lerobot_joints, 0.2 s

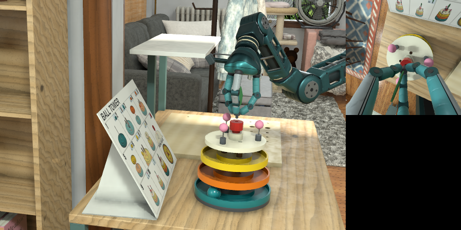R joints -38 64 77 33 -95 155, 509 435 251, 5 24 -97, -18 -95 -24, 11, tips 0 -12 152, 13 7 152, -12 7 152. Torso joints 535. Base. Camera 431 1729 585, 18 -95 -27, -98 -20 3
{"j1.pos": -37.6, "j2.pos": 64.4, "j3.pos": 77.4, "j4.pos": 32.7, "j5.pos": -95.2, "j6.pos": 155.4, "grip.pos": 7, "thumb_x.pos": 0.0, "thumb_y.pos": -12.1, "thumb_z.pos": 152.2, "index_x.pos": 12.7, "index_y.pos": 7.3, "index_z.pos": 152.0, "middle_x.pos": -12.2, "middle_y.pos": 7.0, "middle_z.pos": 151.9, "t1.pos": 535.0, "forward.pos": 0.0, "left.pos": 0.0, "turn_left.pos": 0.0}

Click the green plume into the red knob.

{"j1.pos": -37.9, "j2.pos": 64.6, "j3.pos": 76.8, "j4.pos": 32.1, "j5.pos": -95.0, "j6.pos": 155.8, "grip.pos": 0, "thumb_x.pos": 0.0, "thumb_y.pos": -3.7, "thumb_z.pos": 148.0, "index_x.pos": -1.4, "index_y.pos": 0.3, "index_z.pos": 143.9, "middle_x.pos": 1.1, "middle_y.pos": 1.9, "middle_z.pos": 144.7, "t1.pos": 535.0, "forward.pos": 0.0, "left.pos": 0.0, "turn_left.pos": 0.0}
